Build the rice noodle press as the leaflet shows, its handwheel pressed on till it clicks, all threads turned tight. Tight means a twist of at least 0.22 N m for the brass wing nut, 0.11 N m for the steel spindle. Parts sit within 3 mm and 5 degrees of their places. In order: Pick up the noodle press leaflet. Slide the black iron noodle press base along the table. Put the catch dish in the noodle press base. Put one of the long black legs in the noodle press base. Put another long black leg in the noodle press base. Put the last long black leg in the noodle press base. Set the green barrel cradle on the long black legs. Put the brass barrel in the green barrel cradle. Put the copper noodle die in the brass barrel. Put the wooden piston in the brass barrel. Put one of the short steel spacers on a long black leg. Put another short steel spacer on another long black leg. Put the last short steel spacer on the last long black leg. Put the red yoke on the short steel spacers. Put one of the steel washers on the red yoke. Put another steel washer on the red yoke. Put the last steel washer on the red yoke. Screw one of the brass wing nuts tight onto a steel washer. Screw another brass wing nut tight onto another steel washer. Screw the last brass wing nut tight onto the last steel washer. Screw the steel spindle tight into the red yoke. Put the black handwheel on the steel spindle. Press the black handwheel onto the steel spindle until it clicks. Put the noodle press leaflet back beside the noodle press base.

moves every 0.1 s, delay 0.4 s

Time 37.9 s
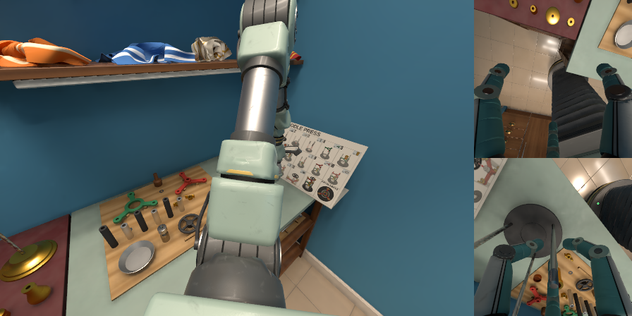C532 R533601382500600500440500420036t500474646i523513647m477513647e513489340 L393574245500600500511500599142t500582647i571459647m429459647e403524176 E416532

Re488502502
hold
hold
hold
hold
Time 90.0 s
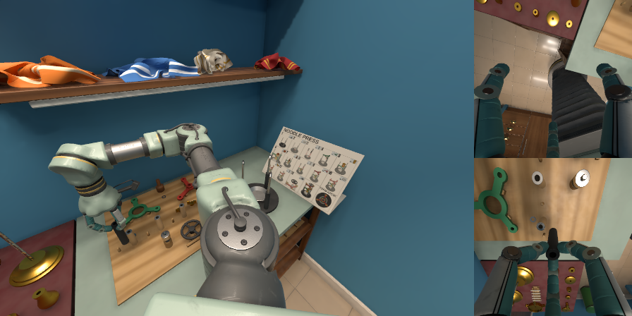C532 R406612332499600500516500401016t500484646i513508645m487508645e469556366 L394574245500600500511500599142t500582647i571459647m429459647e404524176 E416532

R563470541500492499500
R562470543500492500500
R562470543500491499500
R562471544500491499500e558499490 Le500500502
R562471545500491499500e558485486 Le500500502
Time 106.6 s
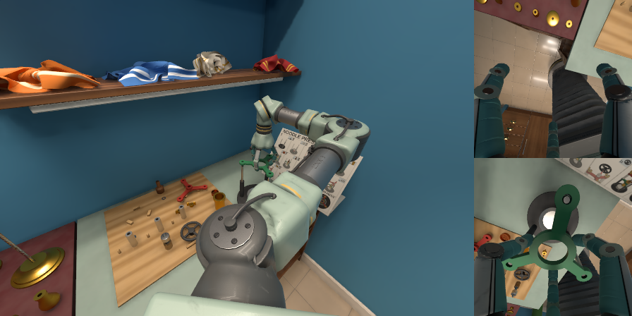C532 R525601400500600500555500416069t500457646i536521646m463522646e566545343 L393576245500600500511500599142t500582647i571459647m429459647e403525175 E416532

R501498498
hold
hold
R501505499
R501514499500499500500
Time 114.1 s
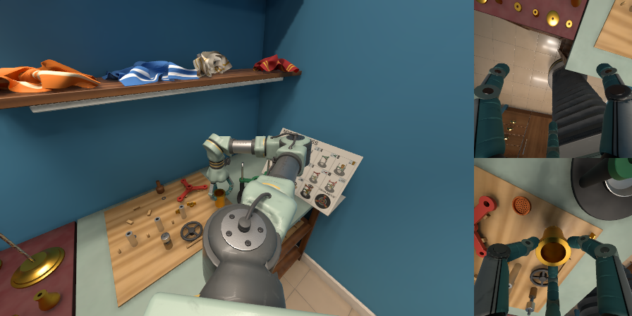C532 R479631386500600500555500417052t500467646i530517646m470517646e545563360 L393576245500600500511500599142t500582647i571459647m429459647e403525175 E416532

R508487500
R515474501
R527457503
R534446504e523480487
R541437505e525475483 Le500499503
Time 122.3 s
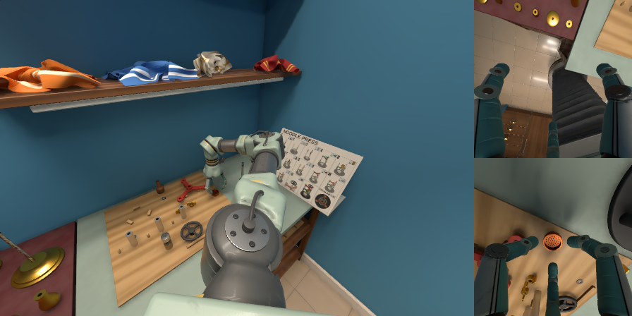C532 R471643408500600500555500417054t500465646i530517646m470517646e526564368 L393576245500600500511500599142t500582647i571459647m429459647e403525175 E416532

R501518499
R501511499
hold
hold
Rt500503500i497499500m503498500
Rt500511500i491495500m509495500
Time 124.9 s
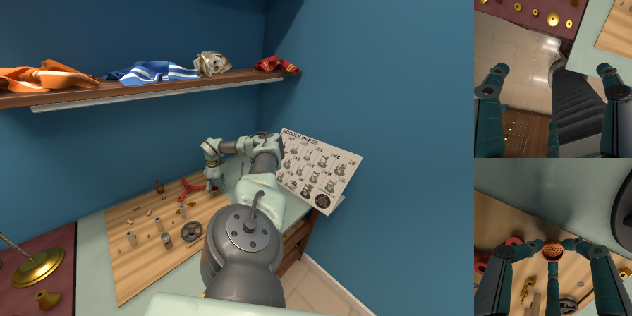C532 R471645408500600500555500417034t500475646i522512646m479513646e526565368 L393576245500600500511500599142t500582647i571459647m429459647e403525175 E416532

R518478507
R531464512t500515494i482489491
R540453516t500512495i485491493m517489492
R549444519t500514494i483490491m519488490e527487490
R553439519t500515494i482490491e525483491
R555437517e524480491
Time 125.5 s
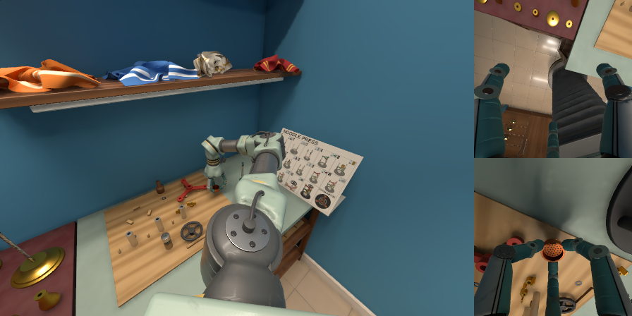C532 R473643409500600500555500417033t500475645i521512645m479513646e528564368 L393576245500600500511500599142t500582647i571459647m429459647e403525175 E416532

R556438513
R557438506
R558441497
R554449484
R548460473e536479473
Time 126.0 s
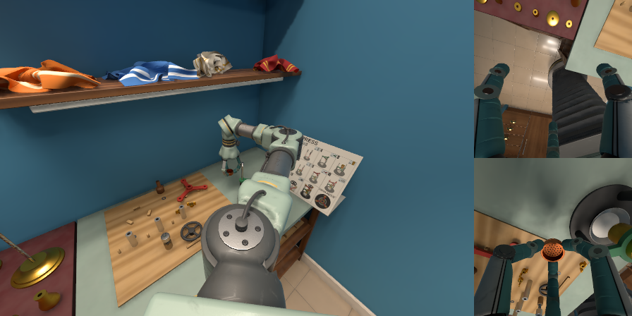C532 R490623416500600500555500417033t500475646i521512645m479512646e540559363 L393576245500600500511500599142t500582647i571459647m429459647e403525175 E416532

R538479466
R530497464
R522520466
R517537471
R511547479t500510496i488493495m513491494e517534487
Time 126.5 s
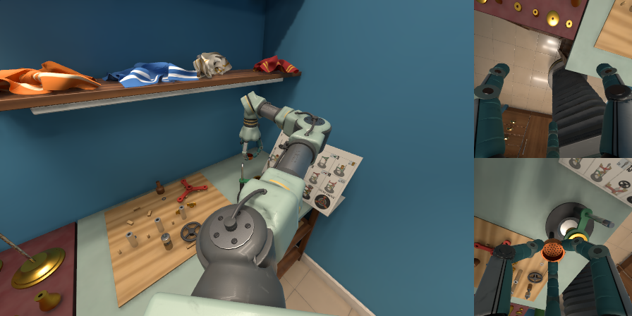C532 R515599414500600500555500417033t500475646i521512645m479512646e553547355 L393577245500600500511500599142t500582647i571459647m429459647e403526175 E416532

R507546487t500511496i487493494m514490493
R503537493t500513495i485492493m517489492
R501526496t500515494i483490492m519488490
R501513498t500513495i485491493m517490492
R501505498t500510496i488493495m514492494
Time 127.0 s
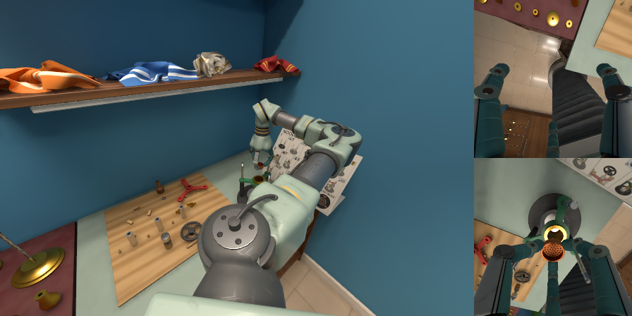C532 R525606402500600500555500417033t500475646i521512645m478512646e566552344 L393576245500600500511500599142t500582647i571459647m429459647e403525176 E416532

hold
hold
R501498499
hold
R500500499
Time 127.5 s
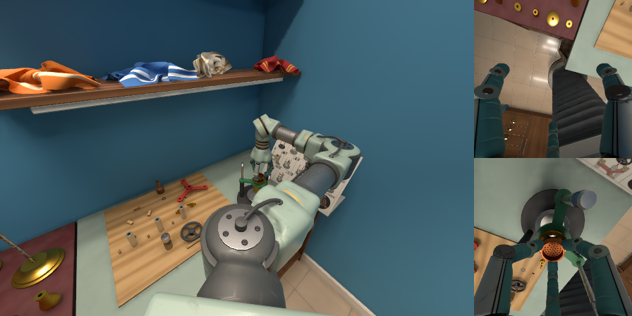C532 R525618400500600500556500417034t500475646i521512645m478512646e567560343 L393577245500600500511500599142t500582647i571459647m429459647e403525175 E416532

R499502499
R499504499
R500503499
R501503499
R501502499
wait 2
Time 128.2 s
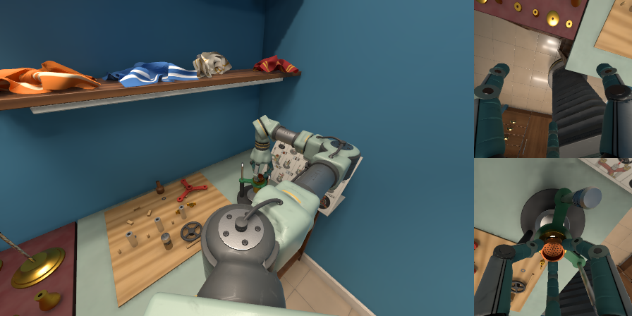C532 R525619400500600500555500417034t500475646i522512646m478512646e567560343 L393577245500600500511500599142t500582647i571459647m429459647e403525175 E416532

hold
Rt500508497i491495496m510493495
Rt500503499i497498499m504498499
Rt500499500i501500500m499500500
Rt500498500i502501500m498501500
Rt500497500i502502500m497502500
Rt500497500i503502500m497502500
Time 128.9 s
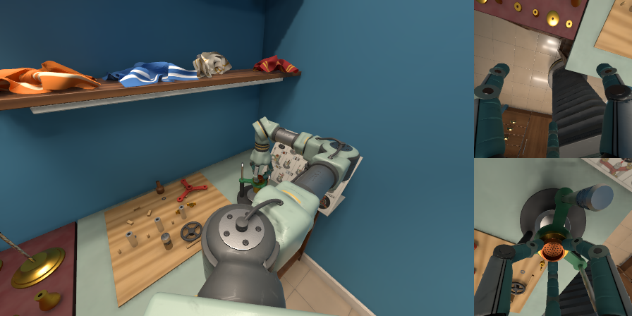C532 R525620400500600500555500417034t500475646i522512646m478512646e567561343 L393577245500600500511500599142t500582647i571459647m429459647e403525175 E416532

Rm497502500
hold
R501497499t500503500i497499500m503498500
R501487500t500504500
R500475503500501500500t500504500
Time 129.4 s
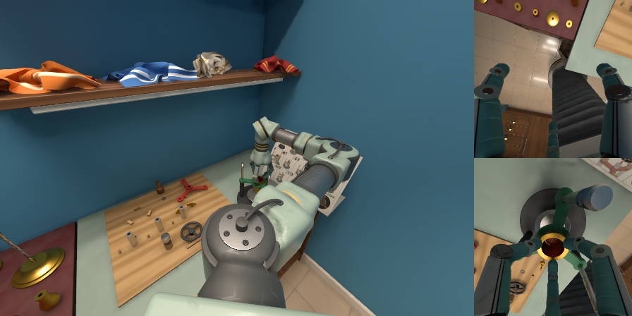C532 R525620400500600500555500417041t500471646i525514646m475514646e567561343 L393577245500600500511500599142t500582647i571459647m429459647e403525175 E416532

R497463511500506500500t500501500i498499500e490482510
R493459521500512500500t500507498i491495497m509495497
R486464531500522500500t500502500i498499500m502499500
R480474537500530500500t500508498i491495497m509495497
R470491539500537500500t500497502i503502502m497502502
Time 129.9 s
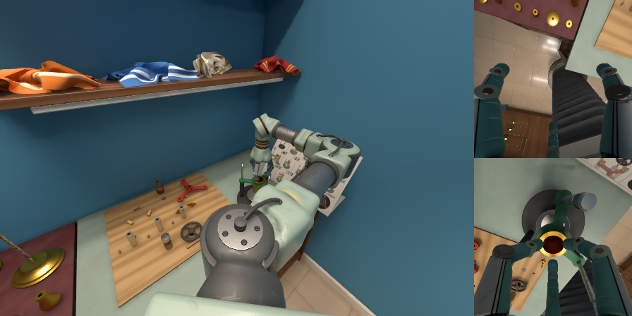C532 R525616401500600500555500416037t500474646i523513646m477513646e567559343 L393577245500600500511500599142t500582647i571459647m429459647e403525175 E416532

R461506539501541500500e451512535 Le500500503
R451521535501542500500t500495501e446522535 Le500500503
R446530531501541500500e443526531
R445535526501535500500
R447536521501528500500
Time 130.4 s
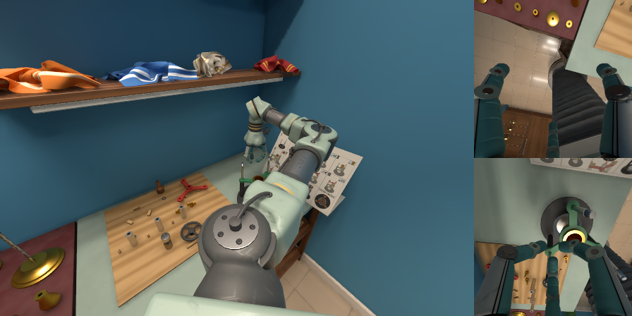C532 R519604413500600499526499404023t500480645i516510644m484509645e555552354 L393576245500600500511500599142t500582647i571459647m429459647e403525176 E416532

R454533517501518500500
R461528513
R472520509501504500500
R480514506
R490507502
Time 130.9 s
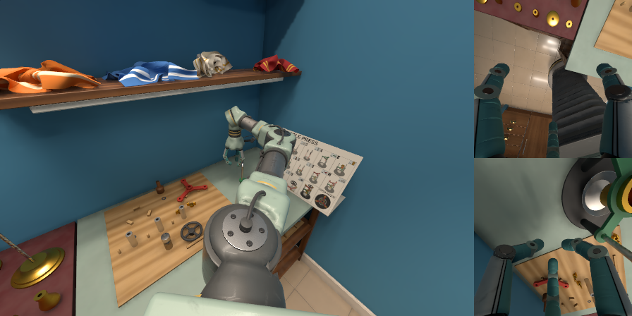C532 R495619427500600499469499405033t500475646i521512647m479512647e533561366 L393576245500600500511500599142t500582647i571459647m429459647e403525175 E416532

R496502500
hold
hold
hold
hold
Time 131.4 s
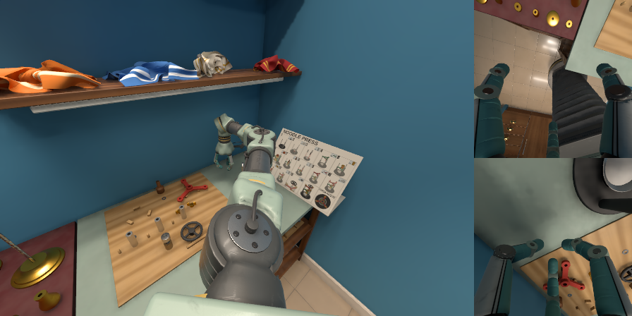C532 R484627431500600500463500407034t500475646i521512647m479512647e520562370 L393576245500600500511500599142t500582647i571459647m429459647e403525175 E416532

B499500504
B498498515
B495496531
B493494548
B491493561
B490491570
B488490575
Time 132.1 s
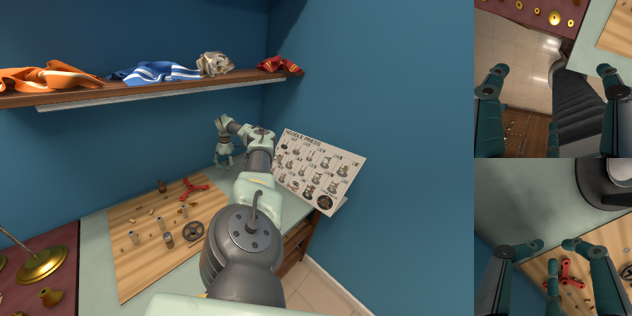C532 R484627431500600500463500407034t500475646i521512647m479512647e521562370 L393576245500600500511500599142t500582647i571459647m429459647e402525176 E416532

B488490576
B489491572
B491492564
B493494552
B495496537
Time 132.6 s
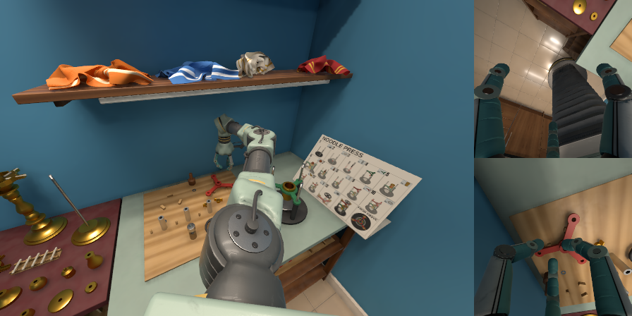C532 R484627431500600500463500407034t500475646i521512647m479512647e523562369 L393576245500600500511500599142t500582647i571459647m429459647e401525178 E416532

B497498519
hold
hold
hold
hold
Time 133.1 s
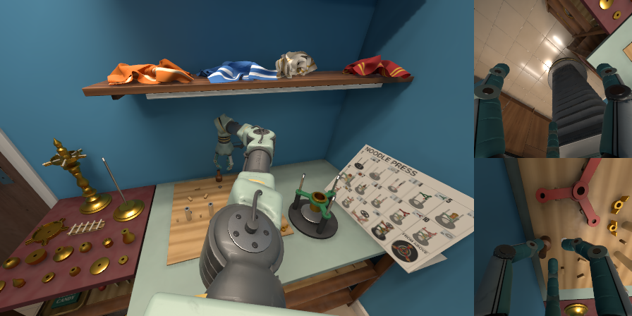C532 R484627431500600500463500407034t500475646i521512647m479512647e520562370 L393576245500600500511500599142t500582647i571459647m429459647e403525176 E416532

R497488499
R494478499
R490471501
R489474502
R488487505
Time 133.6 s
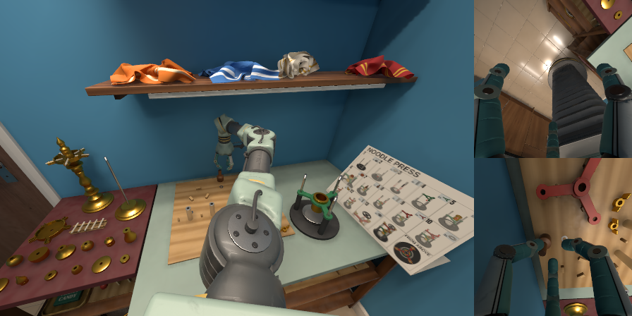C532 R484627431500600500463500407034t500475646i521512647m479512647e520562370 L393576245500600500511500599142t500582647i571459647m429459647e403525175 E416532

R489502507
R490517509
R493525510500500500500
R496525507
R499520504
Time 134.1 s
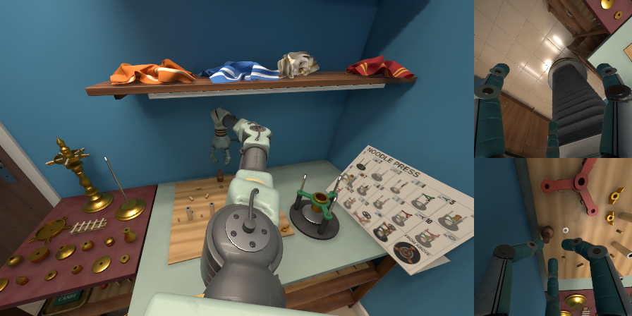C532 R480619433500600500463500407034t500475646i521512647m479512647e516560371 L393576245500600500511500599142t500582647i571459647m429459647e403525175 E416532

R501511500
hold
hold
R501498497
hold
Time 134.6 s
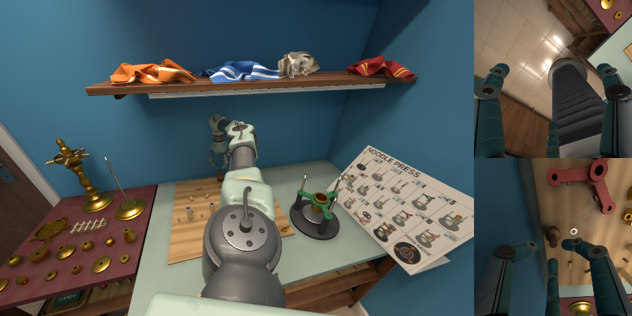C532 R477629437500600500463500407034t500475646i521512647m479512647e505559372 L393576245500600500511500599142t500582647i571459647m429459647e403525175 E416532

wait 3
R501497497
R501497496
hold
hold
R501497497
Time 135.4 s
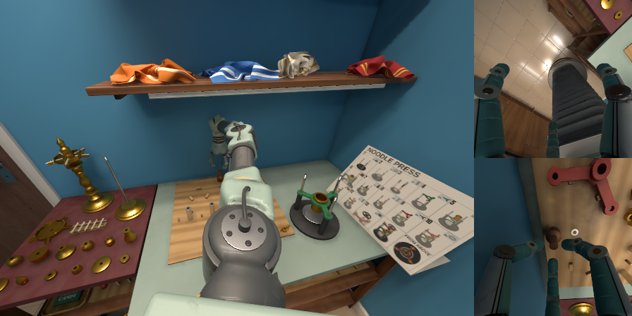C532 R477630437500600500463500407034t500475646i521512647m479512647e504560372 L393576245500600500511500599142t500582647i571459647m429459647e403525175 E416532

hold
hold
R498509497
R496519496
R495526496
R498523497
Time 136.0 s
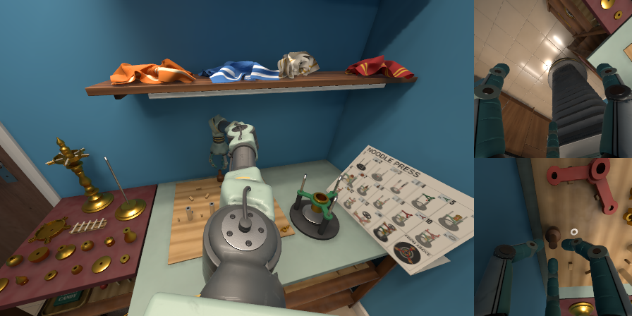C532 R477629436500600500463500407034t500475646i521512647m479512647e505560372 L393576245500600500511500599142t500582647i571459647m429459647e403525175 E416532

R500515497
hold
hold
Rt500503500i496498500m504498500
Rt500511500i491494500m510495500
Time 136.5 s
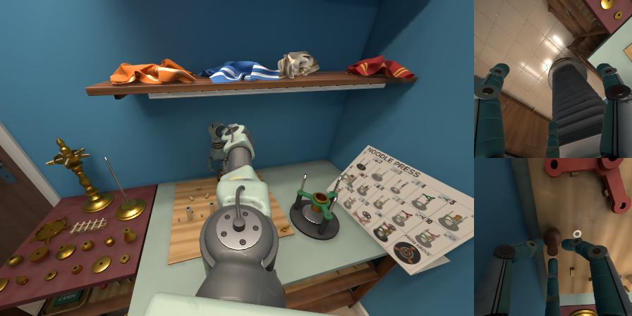C532 R475638436500600500463500407034t500475646i521512647m479512647e501561372 L393576245500600500511500599142t500582647i571459647m429459647e403525175 E416532

Rt500511500m505497500
Rt500505500i495497499m505497499
hold
Rt500505498i492496496m509494496
Rt500511494i485492491m516491491
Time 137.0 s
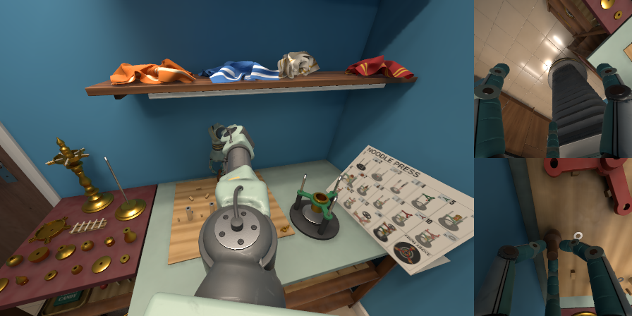C532 R475639436500600500463500407021t500481646i516509647m484509647e500562372 L393576245500600500511500599142t500582647i571459647m429459647e403525175 E416532

Rt500514492i482490488m519489488
R501496498i483490489
R501493498t500513494
R501488497i483491490
R501483497t500508496i488494494m513493493
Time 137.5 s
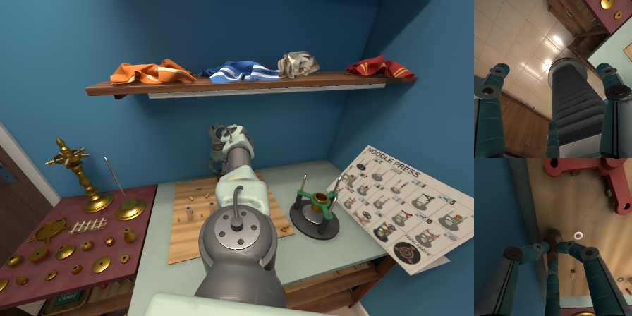C532 R475639436500600500463500407013t500485646i512507645m487507646e500562372 L393576245500600500511500599142t500582647i571459647m429459647e403525175 E416532

R501480497
R501483497
hold
hold
hold
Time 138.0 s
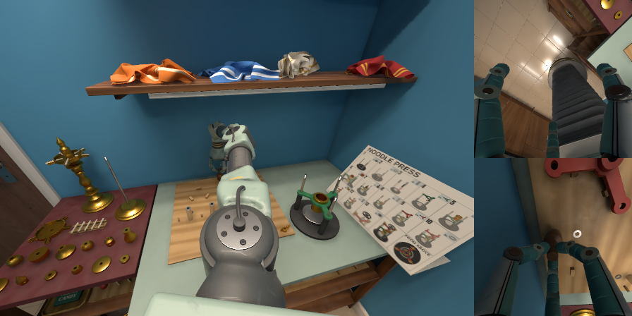C532 R475636436500600500463500407013t500485646i512506646m488507646e502561372 L393576245500600500511500599142t500582647i571459647m429459647e403525175 E416532

hold
R510491493
R519484488500499500500
R532475482500496500500
R539470478500494500500e556506491
R540469478500494500500
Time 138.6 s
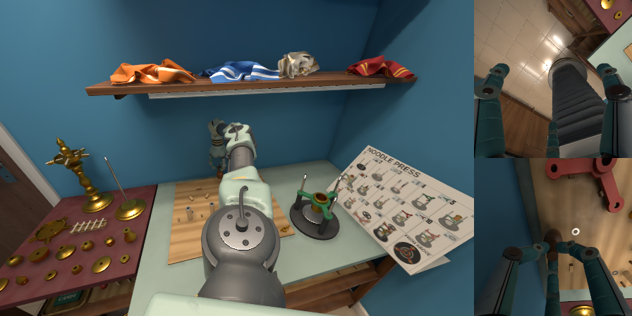C532 R475633436500600500463500407013t500485646i512506646m488507646e503560372 L393576245500600500511500599142t500582647i571459647m429459647e403525175 E416532

R536471480500495500500t500510495i486493492m514492491
R528477485500496500500t500512494i484492491m516491490
R521483488t500513494i482491490m518490489
R512490493
R506494496
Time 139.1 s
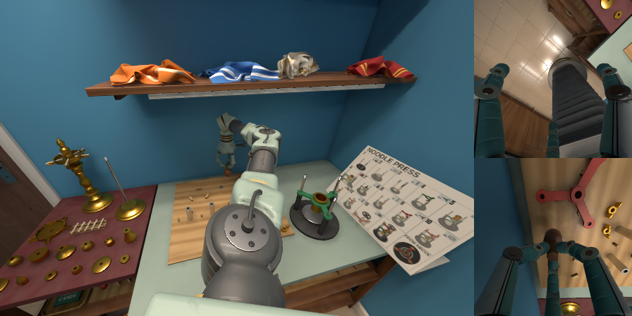C532 R487625430500600500468500405013t500485646i512506646m488507646e524562369 L393576245500600500511500599142t500582647i571459647m429459647e403525175 E416532

hold
Rt500508496i488494493m512493493
hold
hold
hold
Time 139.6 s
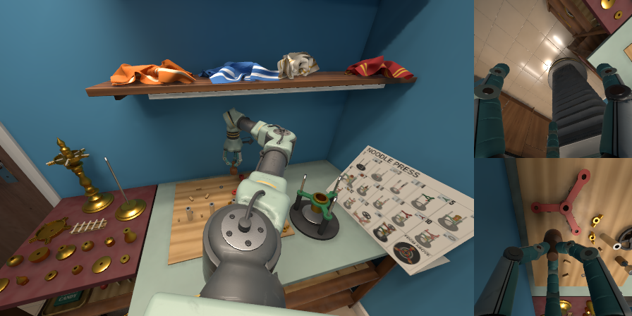C532 R495618426500600500472500404012t500486646i512506646m488507646e534561366 L393577245500600500511500599142t500582647i571459647m429459647e403525175 E416532

R501499499
R501499500
hold
hold
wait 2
B502501493
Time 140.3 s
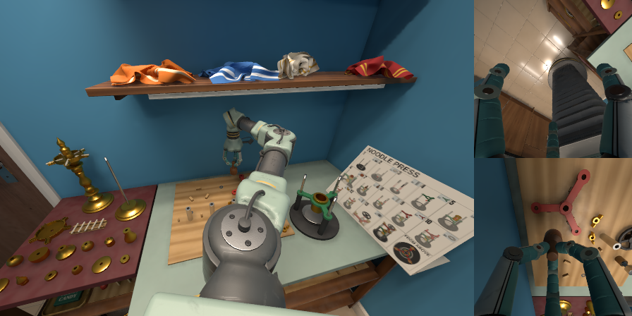C532 R495618426500600500472500404013t500485646i512506646m487507646e533560366 L393577245500600500511500599142t500582647i571459647m429459647e403525175 E416532

B505503480
B508506463
B511508449
R500498498 B515510437
B517510428
B518511422
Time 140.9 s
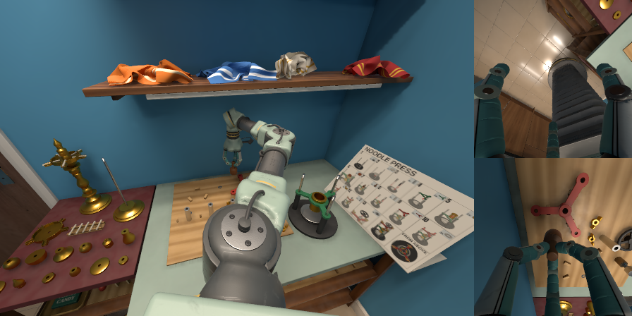C532 R495619426500600500472500404013t500485646i512506646m487507646e533560366 L393576245500600500511500599142t500582647i571459647m429459647e403525175 E416532

B518511420
B518512422
B517511426
B516510434
B513508445
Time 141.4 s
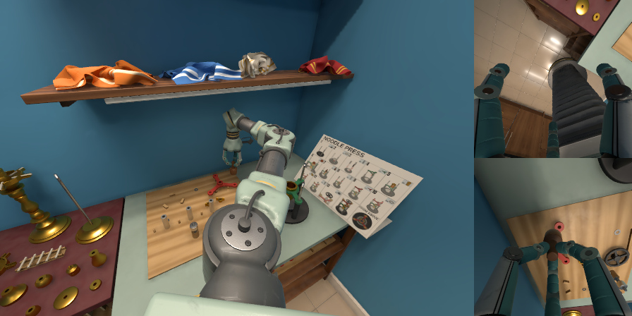C532 R495618426500600500472500404013t500485646i512506646m487507646e533560366 L393577245500600500511500599142t500582647i571459647m429459647e403525175 E416532

B510506458
B506504473
hold
hold
hold
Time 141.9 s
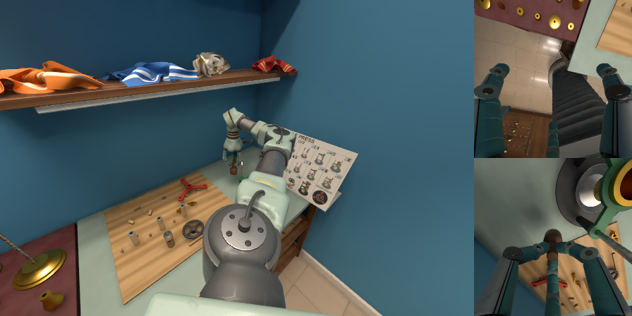C532 R495619426500600500471500404013t500485646i512506646m487507646e535561365 L393577245500600500511500599142t500582647i571459647m429459647e401525177 E416532

hold
hold
hold
hold
hold
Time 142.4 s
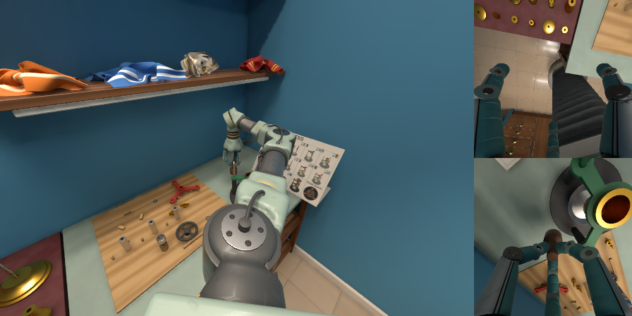C532 R495619426500600500472500404013t500485646i512506646m487507646e533560366 L393577245500600500511500599142t500582647i571459647m429459647e403525175 E416532

R502496498
R505487495
R508474491
R514458486
R518445482
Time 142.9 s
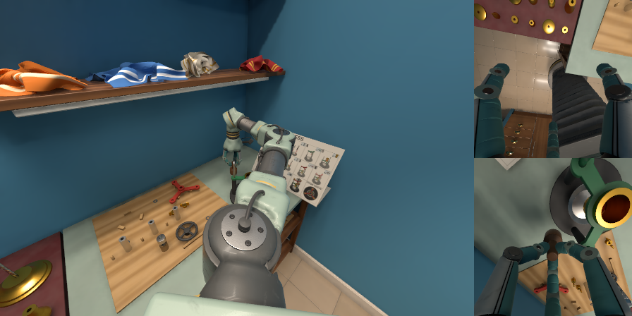C532 R495619426500600500472500404013t500485646i512506646m487507646e533560366 L393577245500600500511500599142t500582647i571459647m429459647e403525175 E416532

R522435479e519472491
R523430477t500510495i486494492m514492492e519467488
R522431477t500512494i484493491m516491491e516465488
R521437478t500513493i482492489m518490489e513463488
R518447480e511467488
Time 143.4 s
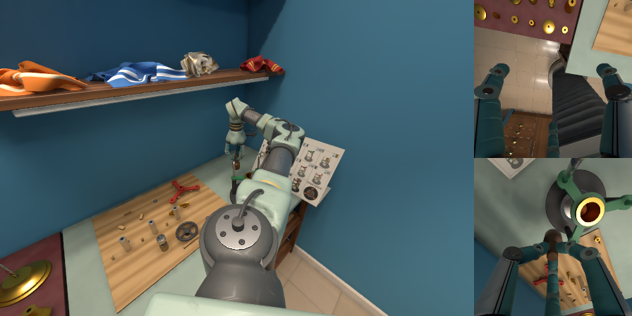C532 R499605421500600500471500404013t500485646i512506646m487507646e538556364 L393577245500600500511500599142t500582647i571459647m429459647e403525175 E416532

R517460482e511470487
R516478483e513481487
R515496484
R512518487
R509536490
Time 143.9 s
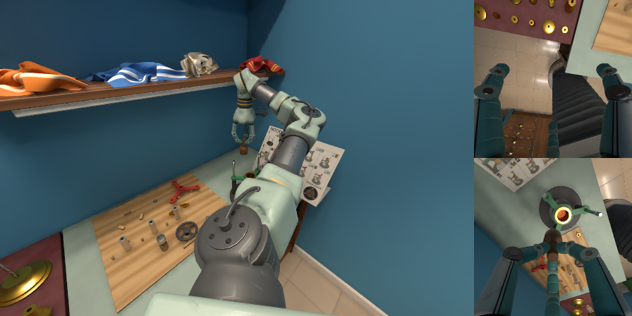C532 R508579413500600500471501404012t500486645i511507645m487507646e546541358 L393577245500600500511500599142t500582647i571459647m429459647e403525175 E416532

R507551493
R505558494
R503555496e507538500
R502547496e504534500 Le500500501
R501534498e501526501
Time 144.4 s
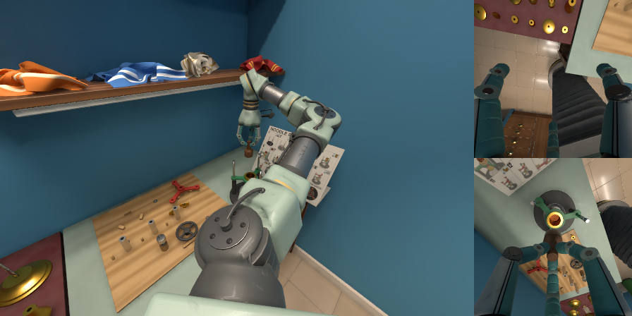C532 R512580408500600500472500404012t500486645i511507645m487507646e553540353 L393577245500600500511500599142t500582647i571459647m429459647e403525176 E416532

R501524498
hold
R501504498
hold
R501499499
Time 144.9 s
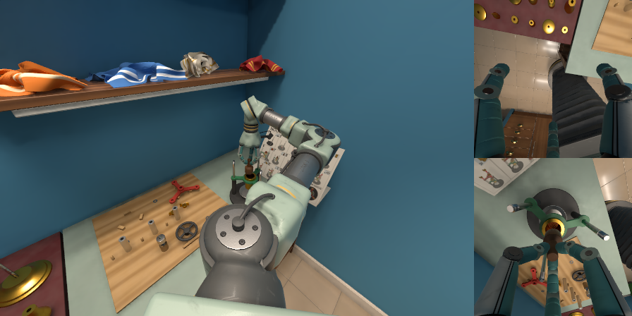C532 R513603407500600500472500404012t500486645i511507645m487507646e557555352 L393577245500600500511500599142t500582647i571459647m429459647e403525175 E416532

hold
Ri483491490
R503499499
R506499499
R508500500t500510495i486492491m516492491
R507501500t500508496i488494493m513493493
